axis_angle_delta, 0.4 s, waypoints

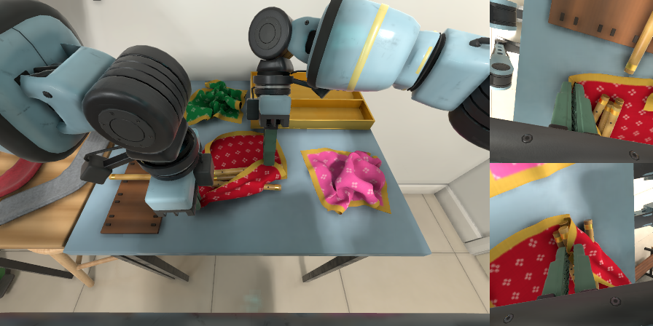R 492 -47 37, -54 1 -84, -84 0 54, 8. L 396 88 41, 0 -1 -100, 100 3 0, 3. Base. Head 0 54. Camera 244 0 365, 58 0 -81, 0 -100 0

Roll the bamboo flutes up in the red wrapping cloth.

right position: -0.1 -0.1 0.3; rotation: 0.15 -0.99 -0.07 0.7; gripper: 0.4
left position: 0.0 0.0 0.0; gripper: 0.0
